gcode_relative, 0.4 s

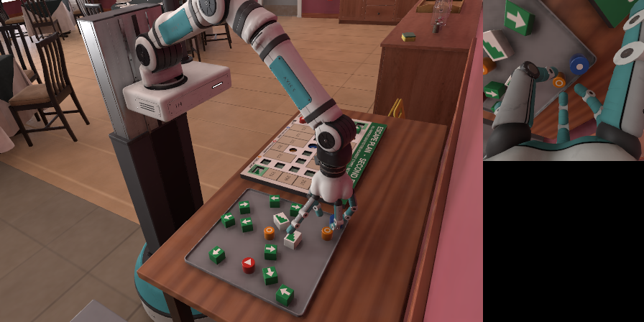R 690 -54 61, 0 1 -100, 99 -14 0, 40, tips 0 -28 147, 112 -36 129, 17 23 146, -17 23 146, -113 -37 129. Base. Camera 956 -676 689, -55 63 -55, 78 61 -9

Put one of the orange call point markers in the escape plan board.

G91 G1 X2.9 Y-13.5 Z-10.3 A0.0 B0.0 C0.0 S40.6
